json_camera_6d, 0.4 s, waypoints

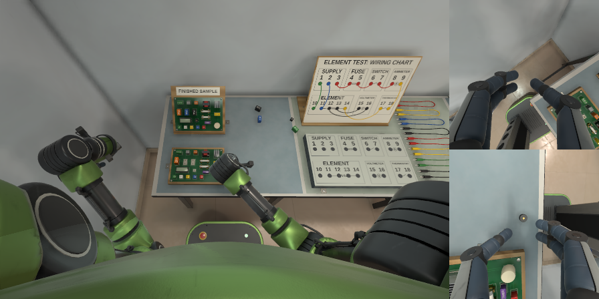R 51 126 864, 25 56 79, 7 80 -59, 38, tips 0 -28 145, 12 27 147, -12 26 146. L -401 29 702, -40 26 88, 65 -60 47, 19, tips 0 19 145, 12 -18 147, -12 -18 147. Base. Head 0 65. Camera 851, 0 -42 -91
{"right": {"position": [0.051, 0.126, 0.864], "rotation": [0.966, -0.201, -0.163, 0.068, 0.805, -0.590], "gripper": 0.038, "thumb": [0.000, -0.028, 0.145], "index": [0.012, 0.027, 0.147], "middle": [-0.012, 0.026, 0.146]}, "left": {"position": [-0.401, 0.029, 0.702], "rotation": [-0.647, -0.759, -0.066, 0.651, -0.596, 0.469], "gripper": 0.019, "thumb": [0.000, 0.019, 0.145], "index": [0.012, -0.018, 0.147], "middle": [-0.012, -0.018, 0.147]}, "base": [0.000, 0.000, 0.000], "head": [-0.002, 1.135]}

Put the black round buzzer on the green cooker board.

{"right": {"position": [0.074, 0.133, 0.870], "rotation": [0.923, -0.313, -0.224, 0.111, 0.773, -0.625], "gripper": 0.038, "thumb": [0.000, -0.028, 0.145], "index": [0.012, 0.027, 0.147], "middle": [-0.012, 0.026, 0.146]}, "left": {"position": [-0.401, 0.029, 0.702], "rotation": [-0.647, -0.759, -0.066, 0.651, -0.596, 0.470], "gripper": 0.019, "thumb": [0.000, 0.019, 0.145], "index": [0.012, -0.017, 0.147], "middle": [-0.012, -0.018, 0.147]}, "base": [0.000, 0.000, 0.000], "head": [-0.001, 1.135]}
